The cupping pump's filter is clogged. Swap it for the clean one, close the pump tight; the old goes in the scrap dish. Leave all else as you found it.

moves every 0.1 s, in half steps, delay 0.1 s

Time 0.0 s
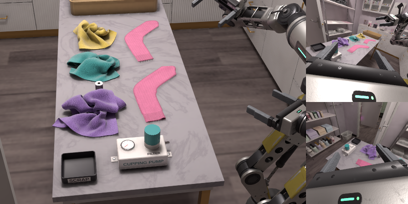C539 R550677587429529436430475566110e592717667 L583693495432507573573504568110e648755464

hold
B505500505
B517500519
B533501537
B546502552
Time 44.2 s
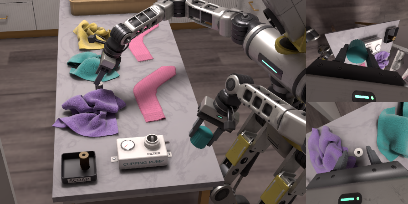C539 R454750593456590501501500600056e531694642 L542727489459591499410460519050e602669429

R500500500
hold
hold
R504512502500500500497
R505526504500500500493
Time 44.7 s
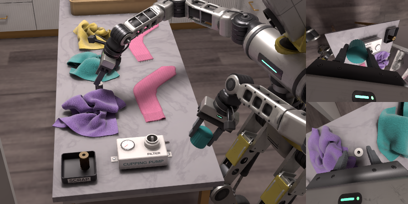C539 R454750593456590501501500600056e531694642 L542727489459591499410460519050e602669429

R505532504
R504532502498500501497
R503528500e500502500
R500522500e499500498
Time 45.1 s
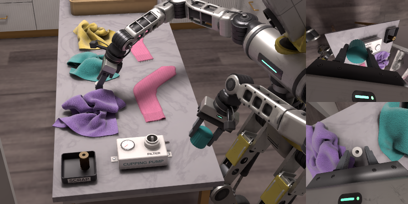C539 R455757594456590500501500600046e531696642 L542727489459591499410460519050e602669429

R499512498e499500498
Re500500500
hold
R500500500500500500460
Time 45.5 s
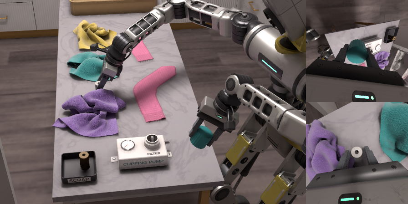C539 R455759594456590500501500600046e531696642 L542728489459591499410460519050e602668429

R500500500500500500460
R500500500500500500471
hold
R500496500
R500478500
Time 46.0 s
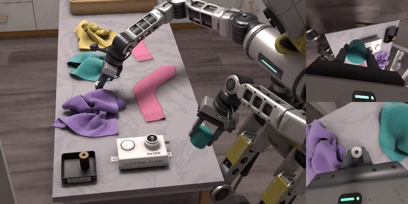C539 R455759593456590500501500600028e531696642 L542727489459591499410460519050e602668429

R500456500
R500430500
R500412500
R505402494
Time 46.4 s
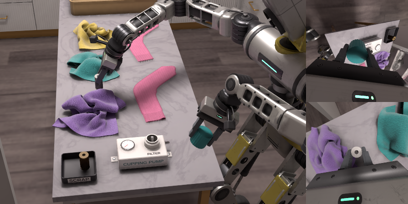C539 R455748593456590500501500600028e532694643 L542727489459591499410460519050e602668429

R513406480502496499500
R530438450500486497500
R548474421502478496500
R557496407502474496500e483492480 Le502500499
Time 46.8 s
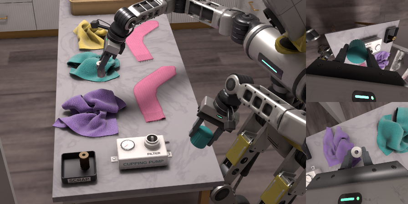C539 R460732586457590497494500600028e531691642 L542727489459591499410460519050e602668429

R559502403500472497500e480492477
R560502404499472498500e479496476
R560502404499472498500e476498468
R560502404499474498500e471496459
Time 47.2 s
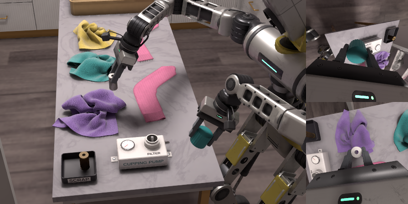C539 R473732566459591489474500597028e527689637 L542727489459591499410460519050e602668429

R560502404499474498500
R560502404499472498500
R560502404500472500500
R560500404498474501500
